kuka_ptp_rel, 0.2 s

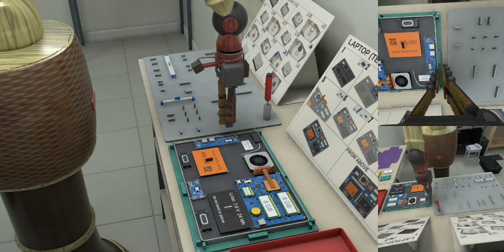R joints 8 26 50 81 1 24 -14, 558 -76 915, -1 1 -100, -9 100 1, 6. Torso joints 411. Camera 383 -1005 1539, 6 82 -56, 99 -10 -5

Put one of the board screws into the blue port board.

PTP_REL {A1 1.82, A2 1.93, A3 -0.92, A4 -2.11, A5 0.10, A6 1.07, A7 -1.92}
GRIP(0.2)
